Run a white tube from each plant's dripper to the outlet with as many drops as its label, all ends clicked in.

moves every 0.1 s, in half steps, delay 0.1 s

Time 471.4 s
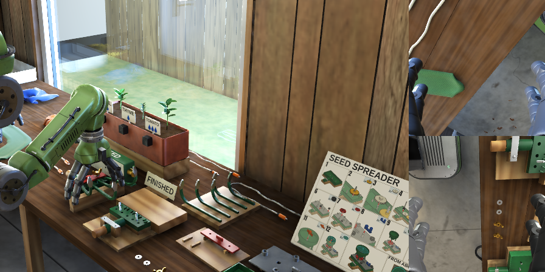C523 R428684588500600502573499569126t518426647i518574647m482574647r482426647e388651528 L321702727507600504478506403126t518574647i518426647m482426647r482574647e319659649

R499500497 L499498497
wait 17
L502496497t500499500i500501500m500501500r500499500
L512484491t500494500i500506500m500506500r500494500
L522474485502502501500t500488500i500512500m500512500r500488500
L534472478504514500500t500489500i500512500m500512500r500488500
L538478474512530500500t500491500i500511500m500511500r500489500
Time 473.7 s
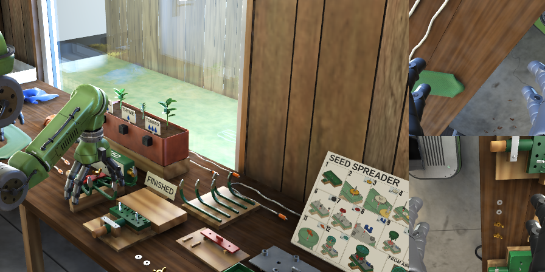C523 R428684588500600502573499569126t518426647i518574647m482574647r482426647e388651528 L323701726507600505478506403124t518570647i518430647m482430647r482570647e320659648

L537484476518544501500t500494500i500511500m500511500r500489500
L535490476523552504500t500495500i500511500m500511500r500489500
L533492480524556507500t500495500i500511500m500511500r500489500
L533494480525556508500t500493500i500511498m500511498r500489498
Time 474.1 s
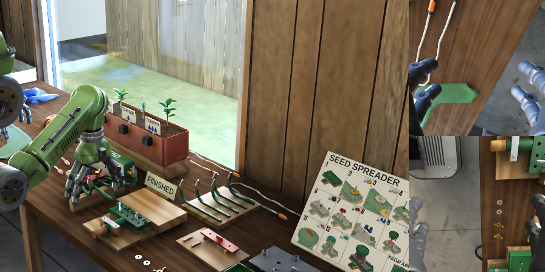C523 R428684588500600502573499569126t518426647i518574647m482574647r482426647e388651528 L331697722508599513455515412097t518558647i518445647m482445647r482555647e323662640

L533494482526556511500t500492500i500511493m500511493r500489493
L533496482527556513500t500491500i500512488m500512488r500488488
L534498485526554515500t500491497i500505493m500505493r500495493
L535498488525554517500t500491494i500504493m500504493r500496493
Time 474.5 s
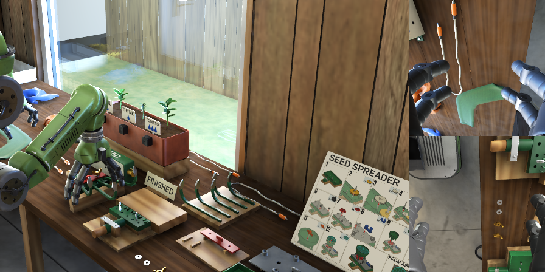C523 R428684588500600502573499569126t518426647i518574647m482574647r482426647e388651528 L338696719509596528423525441074t518550647i518459643m482459643r482541643e324667630

L538498490524556519500t500491491i500503495m500503495r500497495
L540498491523558520500t500494492
L542500492522558522500t500496494
L543498490521558524500t500497495
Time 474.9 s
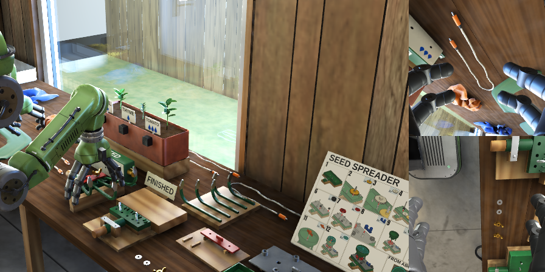C523 R428684588500600502573499569126t518426647i518574647m482574647r482426647e388651528 L347695717512590542403519487054t518537638i518467633m482467633r482533633e325671622

L543498486517560526500t500497497i500501499m500501499r500499499
L542498483514562527500t500496501i500507498m500507498r500493498
L542500480512562528500t500501501i500499500m500499500r500501500
R499498497 L543500479507562527500t500500499i500501500m500501500r500499500
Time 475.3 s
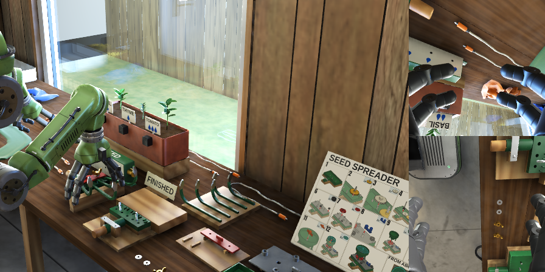C523 R428684588500600502573499569126t518426647i518574647m482574647r482426647e388651528 L355695715514587547404502527050t518533634i518468632m482468632r482532632e326672617

L540502475504562528500t500500497i500497501m500497501r500503501
L540502475504564525500
L539504472504564525500
L536504470503564523500i500499500m500499500r500501500
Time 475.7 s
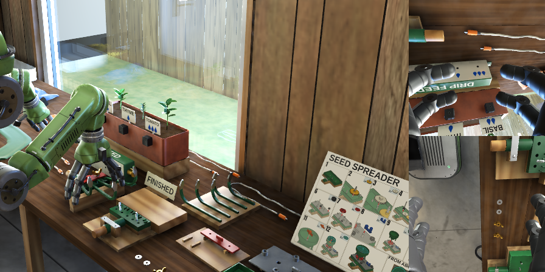C523 R428684588500600502573499569126t518426647i518574647m482574647r482426647e388651528 L365696710518588544432480570048t518533633i518468632m482468632r482532632e327671617

L535508467503564523500
L534512466504564521500
L531516467505564519500
L529518470506566517500
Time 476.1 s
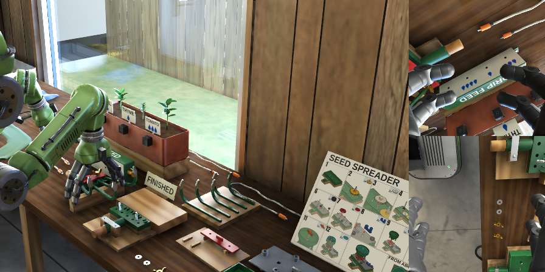C523 R428684588500600502573498569126t518426647i518574647m482574647r482426647e388651528 L373698704522590537475469592049t518532632i518467632m482467632r482533632e328670616

L526522471509566517500
L523528472510566515500
L520532474513566514500
L515534479515566514500
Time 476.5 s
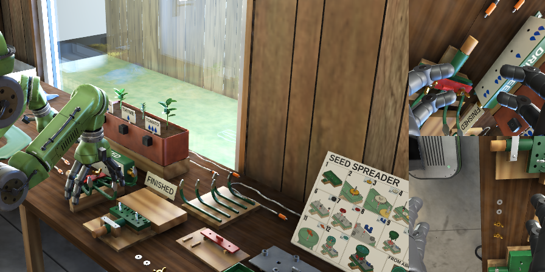C523 R428684588500600502573499569126t518426647i518574647m482574647r482426647e388651528 L379703697527592530524464590049t518532632i518467632m482467632r482533632e328670614

L510536483516562512500
L508538486515552511500
L505538491512534507500
L503534495508518502500
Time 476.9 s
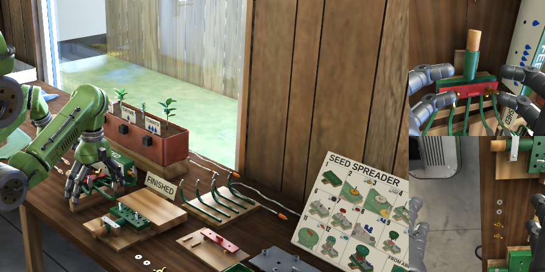C523 R428684588500600502573498569126t518426647i518574647m482574647r482426647e388651528 L382711694531591527563459566049t518532632i518467632m482467632r482533632e327672611

L502522497
hold
hold
L498498496
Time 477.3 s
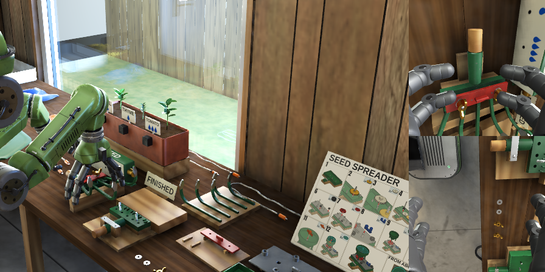C523 R429684588500600502573499569126t518426647i518574647m482574647r482426647e388651528 L383716694532591528569458559049t518532632i518467632m482467632r482533632e326673610

L499500497
L505514499
L514534499
L525556501
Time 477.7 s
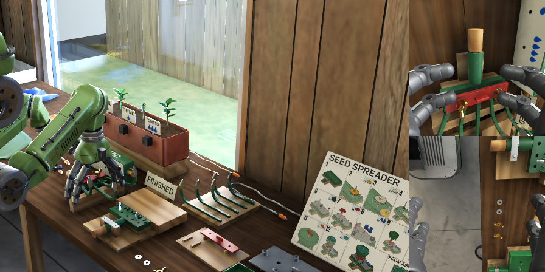C523 R428684588500600502573498569126t518426647i518574647m482574647r482426647e388651528 L383717693532591528568458560049t518532632i518467632m482467632r482533632e326673610

L530568504
L528566507
L523556509
L514542508
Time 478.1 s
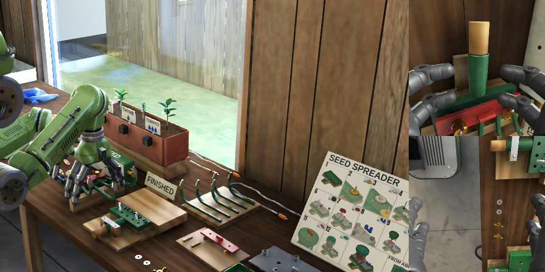C523 R429684588500600502573498569126t518426647i518574647m482574647r482426647e388651528 L389730694532591527569458560049t518532632i518467632m482467632r482533632e328675612

L509528505
L503512502
L500502500500500500500
hold
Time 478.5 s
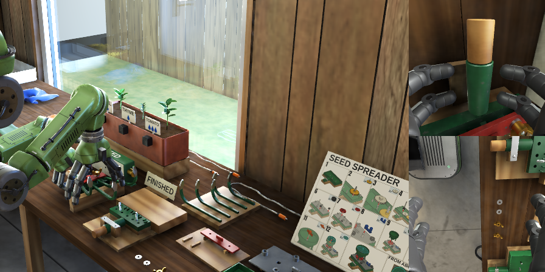C523 R428684588500600502573498569126t518426647i518574647m482574647r482426647e388651527 L391737696532591528568458560049t518532632i518467632m482467632r482533632e330676614

Lt500495499i500505499m500505499r500495499
Lt500495499
Lt500496499i500504499m500504499r500496499
Lt500497499i500505499m500505499r500495499
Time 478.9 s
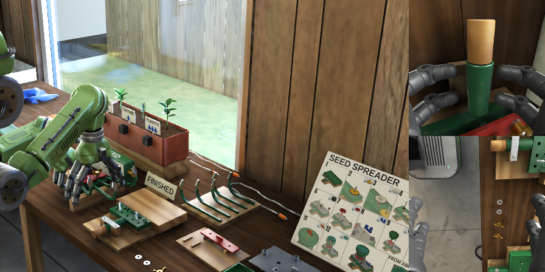C523 R428684588500600502573498569126t518426647i518574647m482574647r482426647e388651528 L391737696532591527568458560041t518528632i518471631m482471631r482529631e330676614

Lt500494499i500505499m500505499r500495499
Li500505500m500505500r500495500
Lt500497500i500505500m500505500r500495500
Lt500503500i500505500m500505500r500495500
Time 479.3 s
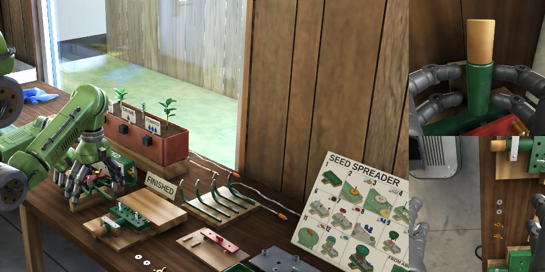C523 R428684588500600502573498569126t518426647i518574647m482574647r482426647e388651528 L391737696532591527568458560031t518523631i518476631m482476631r482524631e330676614

Lt500504500i500505500m500505500r500495500
Li500505500m500505500r500499500
Li500505500m500505500r500501500
Li500499500m500505500
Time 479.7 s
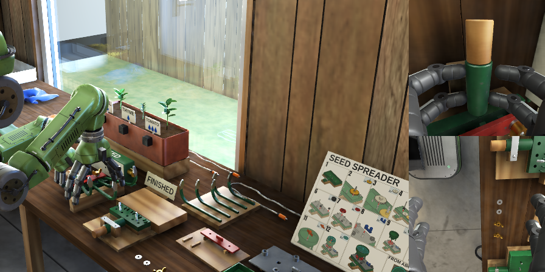C523 R428684588500600502573499569126t518426647i518574647m482574647r482426647e388651528 L391737696532591527568458560029t518527631i518481631m482482631r482521631e330676614

Lt500493498i500506497m500506497r500493497
Lt500483493i500520488m500519488r500478488
Lt500476487i500530478m500529477r500467477
Lt500477486i500533474m500532473r500465474
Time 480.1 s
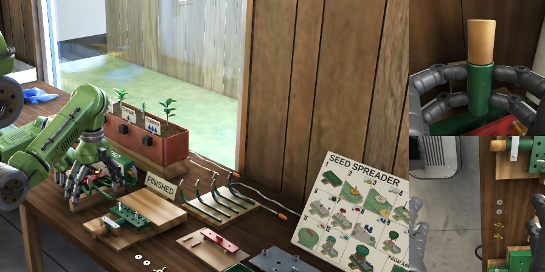C523 R428684588500600502573499569126t518426647i518574647m482574647r482426647e388651528 L391737696532591527568458560023t518522630i518483630m482484630r482521630e330676614

hold
hold
Li500533473
Lm500533472
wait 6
L498498499
hold
hold
L498498496
L492498493
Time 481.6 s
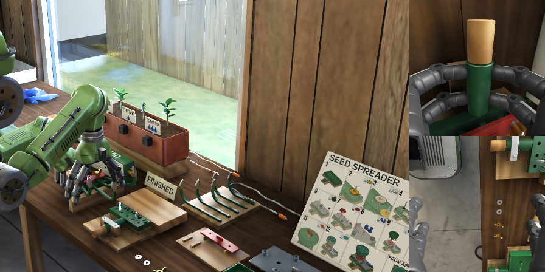C523 R429684588500600502573498569126t518426647i518574647m482574647r482426647e388651528 L391737696532591528569458559023t518521630i518482630m482483631r482521631e330676614

L490498489
L488498488
L489498487
L489498487
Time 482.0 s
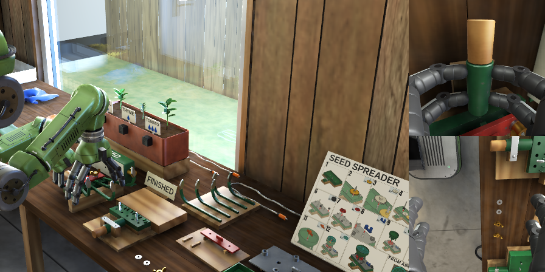C523 R429684588500600502573499569126t518426647i518574647m482574647r482426647e388651527 L390737695532591528568458560023t518521630i518483630m482484631r482521631e329676612

L488498488
L490498489
L490498489
L489498487
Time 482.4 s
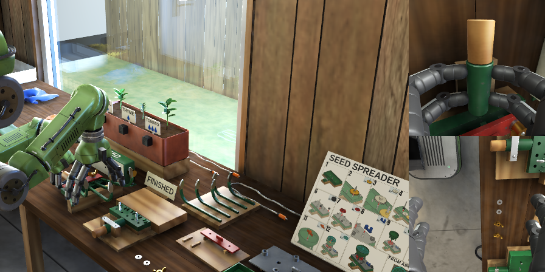C523 R429684588500600502573499569126t518426647i518574647m482574647r482426647e388651527 L388737693532591528568458560023t518522630i518483630m482484631r482521631e327676610

L489498487
L489498487
L488498488
L488498488
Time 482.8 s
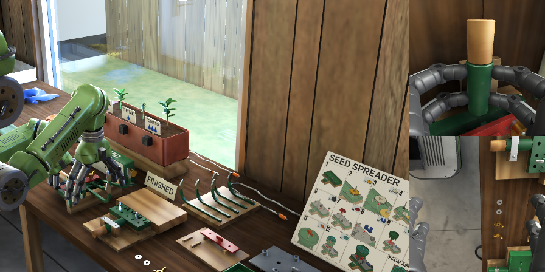C523 R429684588500600502573499569126t518426647i518574647m482574647r482426647e388651527 L386737691532591528568458560023t518522630i518483630m482484631r482521631e326676608

L488498488
L489498487
L490498489
hold
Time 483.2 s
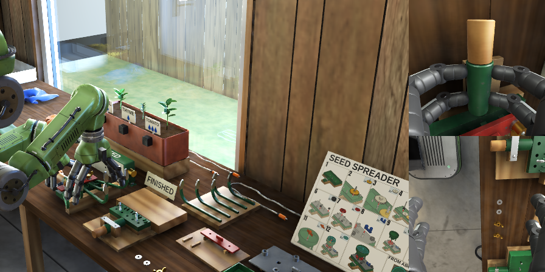C523 R429684588500600502573499569126t518426647i518574647m482574647r482426647e388651527 L384737690532591528568458560023t518522630i518483630m482484631r482521631e325677606

hold
hold
hold
hold
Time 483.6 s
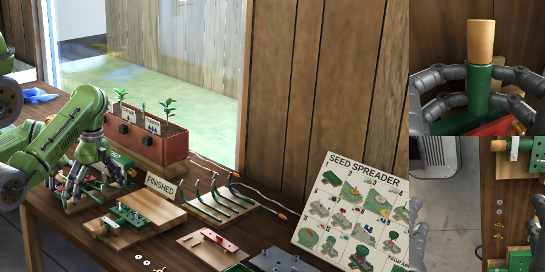C523 R428684588500600502573498569126t518426647i518574647m482574647r482426647e388651528 L384737689532591528568458560023t518521630i518483630m482484631r482521631e324677606

hold
L501498498
hold
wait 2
Lt500488493i500520488m500520488r500479489
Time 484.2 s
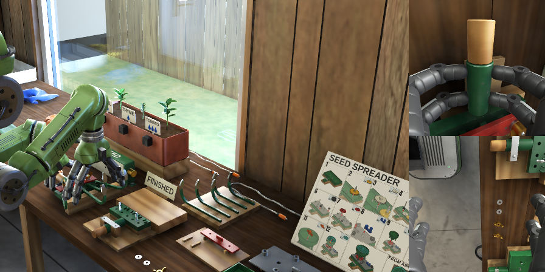C523 R428684588500600502573498569126t518426647i518574647m482574647r482426647e388651528 L384737689532591528568458560023t518522630i518483630m482484631r482521631e324677606

Lt500500499i500501500m500501500r500499500
L498496499t500501500i500499500m500499500r500501500
Lt500502500i500498500m500498500
Lt500503500i500498500m500498500r500502500
Lt500503500i500497500m500497500r500503500
Lt500507500i500491500m500490500r500508500
